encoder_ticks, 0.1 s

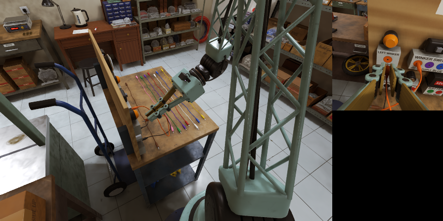R joints 31 34 135 54 66 10, 486 20 1076, 0 87 -50, 100 0 0, 10. Torso joints 155. Camera 51 173 1585, 61 -31 -73, -46 -89 0
2400,2431,3589,2668,2798,2166,10,155

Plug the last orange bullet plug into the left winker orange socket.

2400,2431,3589,2668,2798,2165,0,155
